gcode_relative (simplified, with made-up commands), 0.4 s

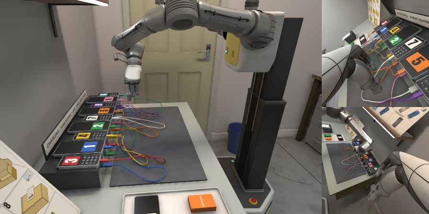R 477 -170 519, -13 12 -98, 72 69 0, 12, tips 16 31 122, 18 71 124, 7 47 80, -11 44 71. L 643 269 143, 5 0 -100, 7 -100 0, 10, tips 17 -32 122, 18 -69 124, 7 -47 80, -11 -43 71. Base. Camera 516 1117 487, -1 -91 -41, -100 1 0

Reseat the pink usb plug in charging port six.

T1 G91 G1 X0.0 Y0.0 Z0.0 A0.0 B0.0 C0.0 S11.9
T2 G91 G1 X-82.3 Y-4.7 Z51.2 A-0.1 B1.2 C-0.3 S9.5
